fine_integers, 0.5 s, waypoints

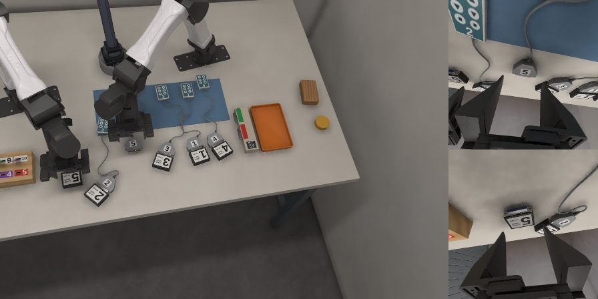R 361 -235 848, 48 -6 -88, 13 99 1, 73. L 308 -38 847, 46 -8 -89, 20 98 1, 73. Camera 887 -165 1984, -35 30 -89, 39 91 15
36104,-23463,84754,1768,26363,-329,7308,30846,-3824,84745,2657,26478,-534,7297

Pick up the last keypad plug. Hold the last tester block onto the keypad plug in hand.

36112,-23738,82992,1773,26427,-358,7308,30935,-3948,83973,2605,26338,-652,7297
